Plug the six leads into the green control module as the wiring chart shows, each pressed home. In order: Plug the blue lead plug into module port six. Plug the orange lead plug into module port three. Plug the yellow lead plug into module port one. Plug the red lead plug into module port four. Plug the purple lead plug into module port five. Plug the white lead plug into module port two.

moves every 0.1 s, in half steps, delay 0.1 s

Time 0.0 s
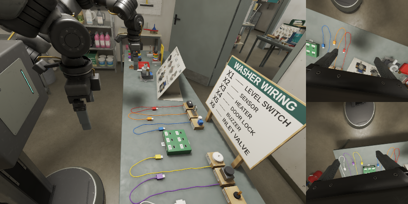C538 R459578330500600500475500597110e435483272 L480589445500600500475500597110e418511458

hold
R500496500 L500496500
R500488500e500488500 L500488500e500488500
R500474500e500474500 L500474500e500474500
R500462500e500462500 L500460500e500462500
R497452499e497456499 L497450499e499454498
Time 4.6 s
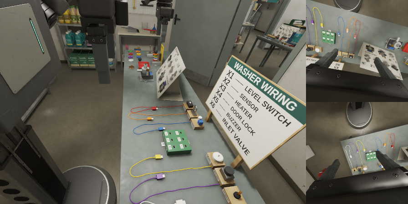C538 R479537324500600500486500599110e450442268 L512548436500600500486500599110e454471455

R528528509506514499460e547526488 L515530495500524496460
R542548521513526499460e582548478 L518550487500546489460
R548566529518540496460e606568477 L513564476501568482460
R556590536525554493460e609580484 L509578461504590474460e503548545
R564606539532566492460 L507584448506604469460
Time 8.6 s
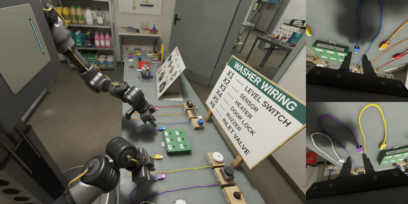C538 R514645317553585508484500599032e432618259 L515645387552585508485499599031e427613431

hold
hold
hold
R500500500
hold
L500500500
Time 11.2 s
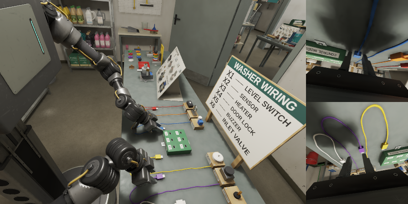C538 R514645316552585508485500599032e431618260 L525657389569570519474500596031e447599441

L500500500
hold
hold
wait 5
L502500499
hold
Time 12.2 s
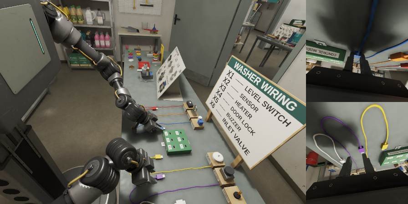C538 R514645316552585508485500599032e431618260 L525657389569570519474500596019e447599441

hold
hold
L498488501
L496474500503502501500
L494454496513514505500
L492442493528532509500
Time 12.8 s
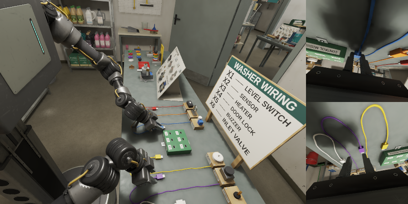C538 R514645316552585508485500599032e431618260 L525655389568570519474499597019e447599442

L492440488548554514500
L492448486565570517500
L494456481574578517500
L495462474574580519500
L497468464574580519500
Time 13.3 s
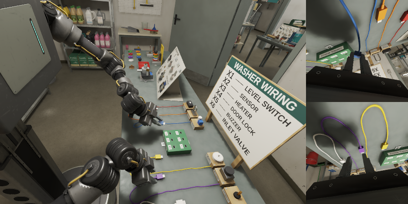C538 R514645316552585508485500599032e431618260 L522641385569570517530451582019e451594446

L497474460574580517500
L498480457575580517500
L499488454575580517500
L502496451575580517500
L504502450575580517500
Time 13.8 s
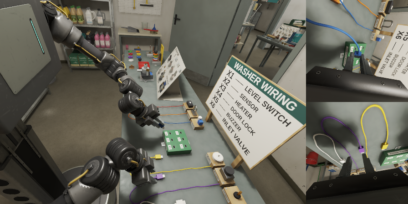C538 R514645316552585508485500599032e431618260 L522636375569571514571430501019e454595437

L504506450575580515500
L505506452575580515500
L510506454575580515500
L514508454574578513500e553450441
L528508455568572511500
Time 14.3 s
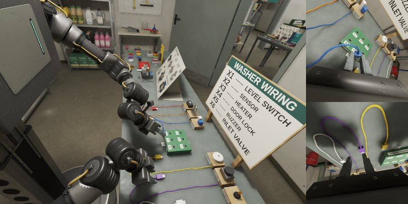C538 R514645316552585508485500599032e431618260 L524637362570571512546468417019e463590424

L542508457558560511500
L553508472535536509500
L556504488512514503500
L546502499
L529500502
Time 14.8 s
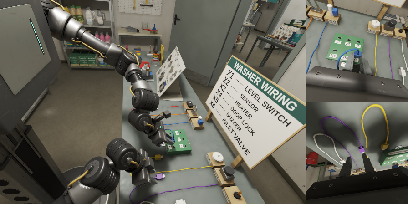C538 R514645316552585508485500599032e431618260 L535639355570571512514502401019e476573412

L514502502
L504504500
L500506500
hold
hold
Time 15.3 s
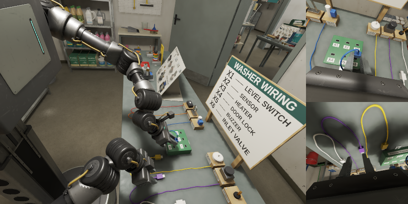C538 R514645316552585508485500599032e431618260 L538640355570571511514501401019e478570411

hold
L500502500
hold
L500500500
hold
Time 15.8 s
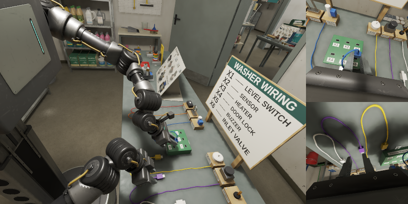C538 R514645316552585508485500599032e431618260 L538640355570571511514501401019e478570411

hold
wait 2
L497508499
L497516499500502500500
L497520499
L500518500
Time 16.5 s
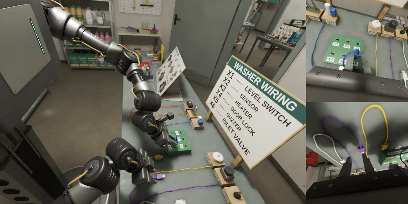C538 R514645316552585508485500599032e431618260 L538642355570571511514501401019e478571411

L500516500
L498512501
L498512501
L500512500
L500516500
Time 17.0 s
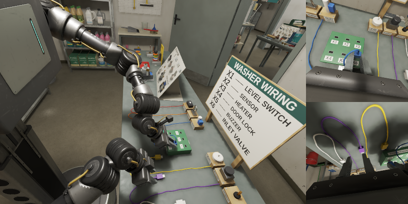C538 R514645316552585508485500599032e431618260 L538646355570571510513501401019e477571410

L500522500
L500528500
L502532499
L503528501
L501524502
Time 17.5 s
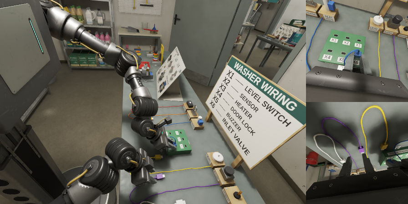C538 R513645316552585508485500599032e431618260 L538648355571569511514501401019e477572409

L501512502
L500500500
L500498500
hold
L500498500
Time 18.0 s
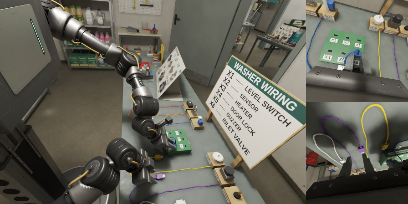C538 R514645316552585508485500599032e431619260 L538648355570571510514501401019e477572410

hold
hold
L500498500500500500511
hold
L500500500
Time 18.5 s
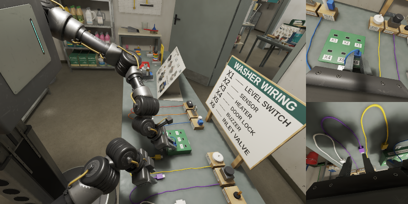C538 R514645316552585508485500599032e431618260 L538648355570571510514501401019e477572410

hold
hold
hold
L498498501
L491490500
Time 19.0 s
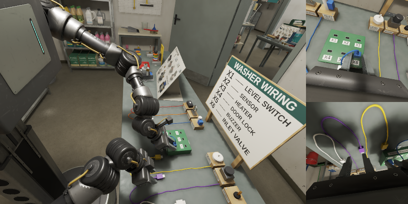C538 R514645316552585508485500599032e431618260 L538648355570571510514501401030e477572409

L481480497
L463462495
L446444498496496500500
L435440516474478496500
L430448540451456494503
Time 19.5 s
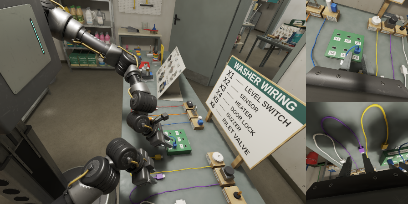C538 R514645316552585508485500599032e431618260 L533642355570571510514501401030e475575413

L440464558432438491500
L454478563422426491500
L462488561416420494500
L463494558414418495500
L465498558415418497500
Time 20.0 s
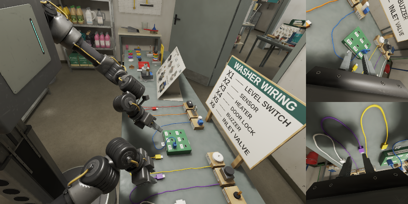C538 R514645316552585508485500599032e430618260 L517632367570572505558449436033e455597429

L465498559417418500500
L466500561420418503500
L464502562423414504500
L466504561425412505500
L467508563429410508500
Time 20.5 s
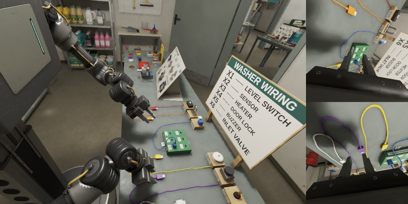C538 R514645316552585508485500599032e430618260 L508632382566575503570437533033e432608441

L469512562432408509500
L469516562433406508500
L472520561442408507500
L478530558450416507500
L487540550465440505500
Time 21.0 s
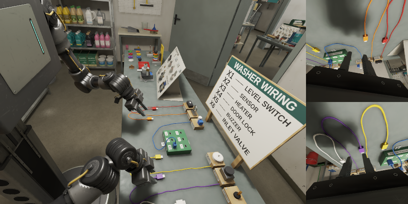C538 R514645316552585508485500599032e430618260 L500635398557582506516482597033e409618434

L494548540479462503500
L500540524492482501500
L503528512498494501500
hold
hold
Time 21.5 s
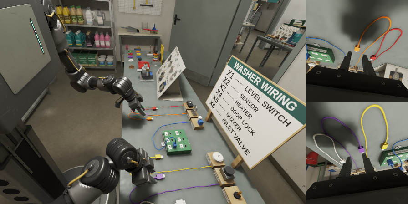C538 R514645316552585508485500599032e431618260 L499645406552585508485500599033e404618436

hold
hold
L500500500
hold
hold
L506506499500500496500
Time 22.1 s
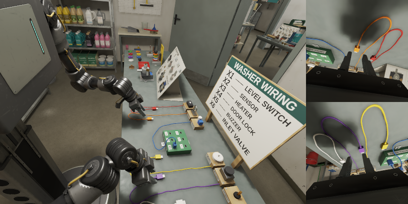C538 R514645316552585508485500599032e431618260 L499645406552585508485500599033e404618437

L513512499500502491500
L517518499502502484500
L519524498502504479500e567428619
L517528508502504479500e570426598
L516530506502502479500e554450552
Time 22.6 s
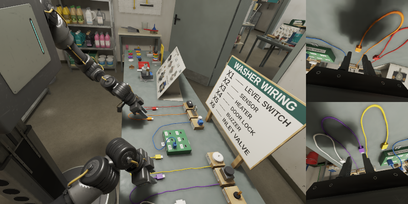C538 R514645316552585508485500599032e431618260 L503649406562578508486500599033e413608455

L517530508503502483500e529480516
L518532505503502488500
L516526502
L512518501499500498467
L505510502
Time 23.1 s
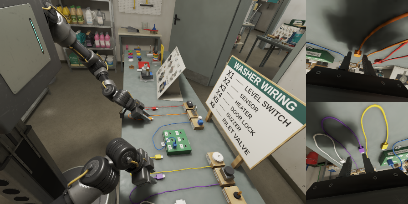C538 R514645316552585508485500599032e431618260 L507657408570571509488500599033e421603460

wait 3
L500500500
hold
hold
L500488500
L502472499502502499500
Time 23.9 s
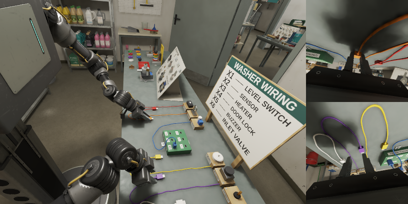C538 R514645316552585508485500599032e431618260 L507657408570571509487500599019e420603460

L503446497509508500500
L506426493519518503500
L514416483543542507500
L525416473565564508500
L535424465577576509500
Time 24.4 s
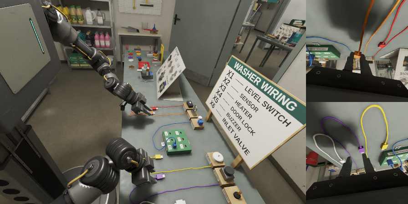C538 R514645316552585508485500599032e431618260 L509641405570571509509479597019e426599463

L541438455577578511500
L546452446579578510500
L551464442579578510500
L556472440579578510500
L555484438578578513500
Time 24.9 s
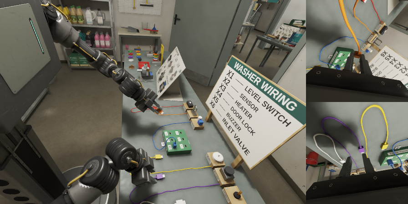C538 R514645316552585508485500599032e431618260 L521628393570570510563432537019e438599453

L557490437577578511500
L556494435577578511500
L558498434579580510500
L556502435577578511500
L556506435578578513500e593418438
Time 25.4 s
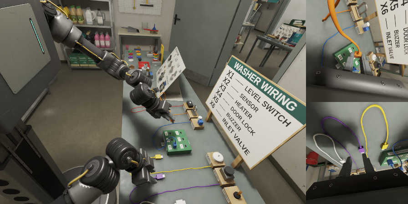C538 R514645316552585508485500599032e431618260 L536626377571570510562446443019e456593436

L556510435576576512500e588408432
L558518434568568511500
L556528435555554510500
L543536450531532506500
L527542468512514501500
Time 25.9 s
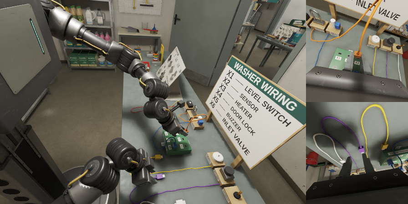C538 R514645316552585508485500599032e431618260 L550631360570570511517499401019e477571417

L511540486
L502530495
L497520499
L497514499
L499510498
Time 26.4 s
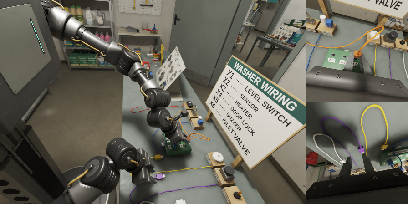C538 R514645316552585508485500599032e431618260 L553639358570570511514501401019e478570410

L500508500
hold
hold
hold
hold
L499506498
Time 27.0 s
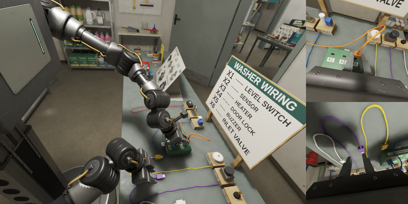C538 R514645316552585508485500599032e431618260 L553640358570570511514501401019e478571409

L497514499
L497520499
L500518500
L500514500
L500510500
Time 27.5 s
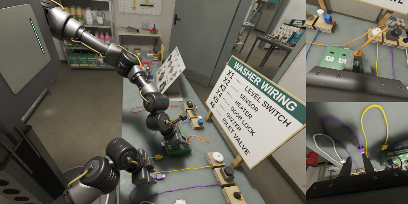C538 R514645316552585508485500599032e431618260 L553644358570570511514501401019e477572408

L500512500
L500512500
L500516500
L500520500
L500528500499502503500
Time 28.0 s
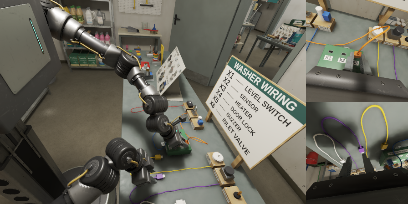C538 R514645316552585508485500599032e431618260 L553646358571570511514501401019e476573407

L500532500
L500530500
L500522500
L500510500
L500498500
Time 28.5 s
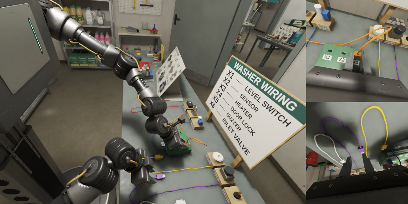C538 R513645316553585508485500599032e431618260 L553648358571569511514501401019e476573406

L500496500
hold
hold
hold
hold
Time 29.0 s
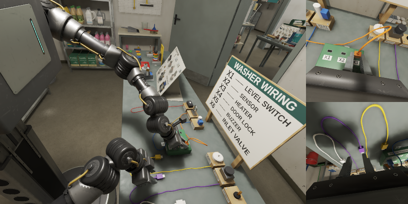C538 R514645316552585508485500599032e431619260 L553648358570571510514501401019e476573407

L499498498500500500511
hold
hold
L498500501
R501502506 L492494501
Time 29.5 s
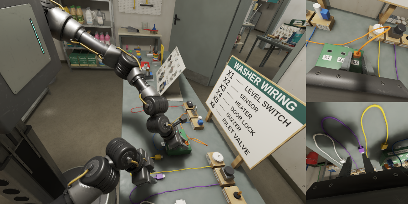C538 R514645316552585508485500599032e431618260 L553647357570571510514501401030e476573406

R501504517 L482482499
R501504532500502496500 L463460497
R503506545502504490500 L445444500497496499500
R505510555502504486500 L435444525484482498500
R505516559502504486500 L431454551469468499503
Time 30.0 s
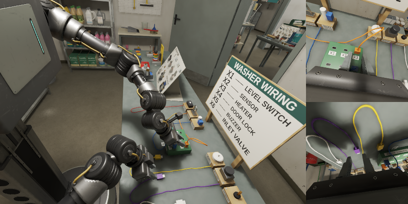C538 R514646322555583507486500599032e441614254 L546640357570571510514500401030e476573413

R506518563502506484500 L436466573449448499500
R505520570503506483500 L443478583433428497500
R508520567503506483500e603440563 L450490588424414497500
R508524558502504486500e567460571 L452494588421410496500
R513524543500502491500e531486559 L453498585421410496500
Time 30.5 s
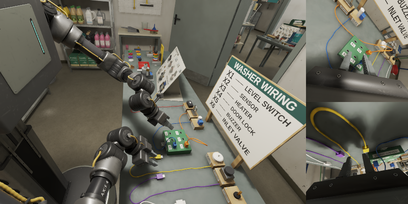C538 R516651338567574506492500600032e474596259 L531632374566574509557458429033e458594431

R509528531 L453498587424408497500
R508522518 L454502589425406499500
R507516506500500500468 L456502588427404498500
R505508502 L458506587429402497500
R502504499 L460506586430404496500
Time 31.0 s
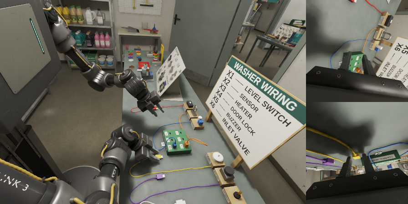C538 R519657345570571505493500600032e477595268 L519632396560580509576440526033e429613432

L459510589430402496500
L459514589431400498500
L462520587436404498500
L466528585443410499500
L475538575458432499500
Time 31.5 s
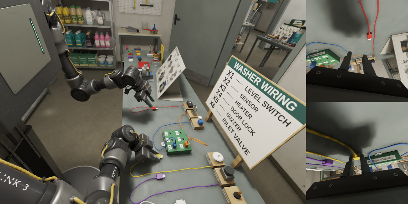C538 R520657345571571505493500600019e477595269 L509635417554584507519479596033e409621416

L486546561476458500500
L494546540489480500500
L501534522
L501520508
L501508502
